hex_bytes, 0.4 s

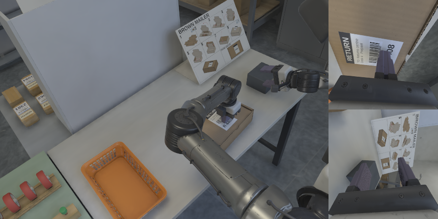R 339 795 903, -69 31 66, -22 -95 21, 60. L 151 869 751, -1 100 0, 72 1 -69, 0. Base. Camera 1743, -9 72 69, 99 12 0

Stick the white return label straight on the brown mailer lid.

7CF81A7E78008008005BC7F48598778058067FD930800800800
